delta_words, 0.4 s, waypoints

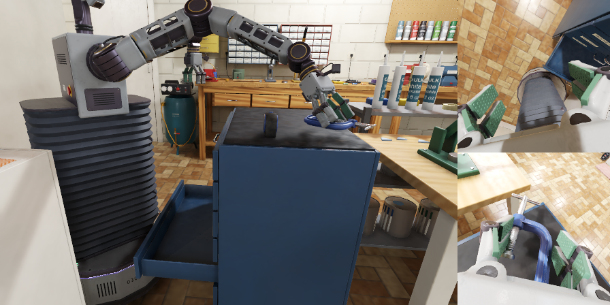R 319 147 744, 42 72 -56, -80 -1 -60, 76. L -182 105 1406, 0 100 0, 64 0 -77, 112. Camera 1091, 1 33 94, 100 -2 0

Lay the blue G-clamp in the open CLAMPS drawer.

R right 1 up 33 away 21 tipaway 0 close 10 L left 1 tipaway 0
